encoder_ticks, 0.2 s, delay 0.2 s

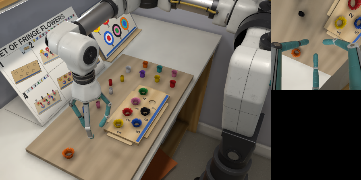R joints 100 -2 -97 84 -82 84 83, 418 197 93, -1 -1 -100, -100 -4 1, 45, tips 0 -29 200, 24 14 199, -25 14 199. Torso joints 312. Base. Camera 10 626 756, 38 -65 -66, -86 -51 0
3191,2022,943,3001,1112,3003,2990,45,0,-29,200,24,14,199,-25,14,199,312,0,0,2048

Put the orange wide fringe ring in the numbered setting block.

3148,1879,926,2762,1099,2990,2896,45,0,-29,200,25,14,199,-25,14,199,312,0,0,2048
